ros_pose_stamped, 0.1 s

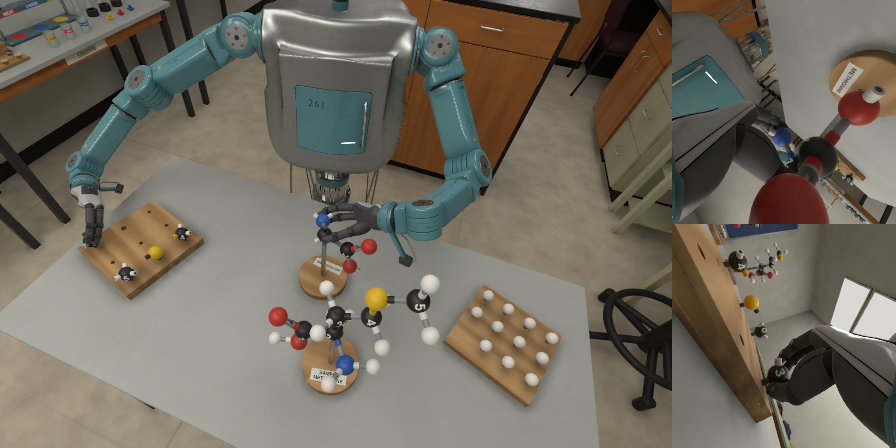R 476 -568 53, 79 8 -60, 41 66 63, 28, tips 15 25 124, 24 68 126, 6 69 126. L 457 24 174, 28 -92 -26, 92 17 36, 85, tips 15 3 125, 24 -96 126, 6 -97 126. Base. Camera 951 66 779, -64 -3 -77, -10 99 5
right_pose: {position: {x: 0.4763, y: -0.5675, z: 0.0526}, orientation: {x: 0.353, y: 0.822, z: 0.218, w: 0.389}}
right_gripper: {position: 0.0282}
right_thumb: {thumb_x: 0.0152, thumb_y: 0.0251, thumb_z: 0.1242}
right_index: {index_x: 0.0239, index_y: 0.0676, index_z: 0.1259}
right_middle: {middle_x: 0.0064, middle_y: 0.0688, middle_z: 0.1255}
left_pose: {position: {x: 0.4573, y: 0.0244, z: 0.1744}, orientation: {x: 0.587, y: 0.537, z: -0.263, w: 0.546}}
left_gripper: {position: 0.0847}
left_thumb: {thumb_x: 0.0147, thumb_y: 0.0034, thumb_z: 0.1248}
left_index: {index_x: 0.0242, index_y: -0.0955, index_z: 0.1259}
left_middle: {middle_x: 0.0059, middle_y: -0.0972, middle_z: 0.1258}
base: {forward: 0.0000, left: 0.0000, turn_left: 0.000}

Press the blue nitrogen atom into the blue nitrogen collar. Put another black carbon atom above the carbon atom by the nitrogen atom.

right_pose: {position: {x: 0.4763, y: -0.5675, z: 0.0546}, orientation: {x: 0.353, y: 0.822, z: 0.218, w: 0.390}}
right_gripper: {position: 0.0136}
right_thumb: {thumb_x: 0.0163, thumb_y: 0.0331, thumb_z: 0.1224}
right_index: {index_x: 0.0231, index_y: 0.0626, index_z: 0.1248}
right_middle: {middle_x: 0.0063, middle_y: 0.0665, middle_z: 0.1251}
left_pose: {position: {x: 0.4573, y: 0.0246, z: 0.1745}, orientation: {x: 0.586, y: 0.537, z: -0.263, w: 0.547}}
left_gripper: {position: 0.0696}
left_thumb: {thumb_x: 0.0167, thumb_y: -0.0356, thumb_z: 0.1228}
left_index: {index_x: 0.0213, index_y: -0.0745, index_z: 0.1259}
left_middle: {middle_x: 0.0061, middle_y: -0.0786, middle_z: 0.1246}
base: {forward: -0.0001, left: 0.0001, turn_left: 0.000}
